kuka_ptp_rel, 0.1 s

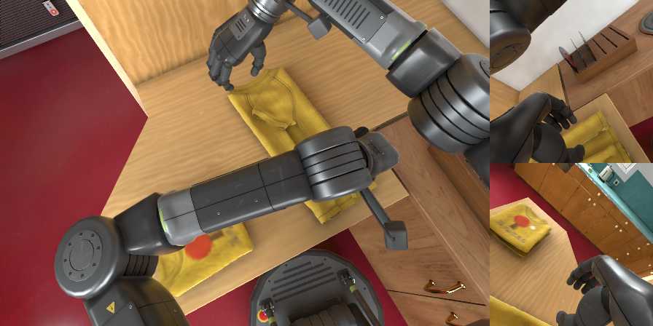R joints 91 -9 -62 18 98 -85 -74, 593 63 1031, 3 0 -100, -18 98 0, 43, tips 15 18 124, 21 75 125, 4 76 126, -13 75 122, -28 77 109. L joints 79 23 -73 120 74 -71 18, 331 -64 1020, 1 -1 -100, -22 97 -1, 34, tips 15 -23 124, 21 -72 125, 4 -71 125, -12 -72 122, -28 -74 109. Torso joints 313. Base. Camera 245 159 1532, 33 -8 -94, -33 -94 -3

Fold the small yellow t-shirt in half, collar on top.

R: PTP_REL {A1 -1.58, A2 3.61, A3 -0.04, A4 6.82, A5 -0.52, A6 1.01, A7 4.08}
R: GRIP(39.5)
R: SET_thumb({thumb_x 0.0, thumb_y 2.5, thumb_z -0.1})
R: SET_index({index_x 0.0, index_y -1.2, index_z -0.2})
R: SET_middle({middle_x 0.0, middle_y -1.2, middle_z 0.8})
R: SET_ring({ring_x 0.0, ring_y -2.7, ring_z 0.0})
R: SET_little({little_x 0.0, little_y -3.8, little_z 0.0})
L: PTP_REL {A1 -0.15, A2 0.48, A3 0.00, A4 0.43, A5 -0.23, A6 -0.21, A7 1.01}
L: GRIP(35.7)
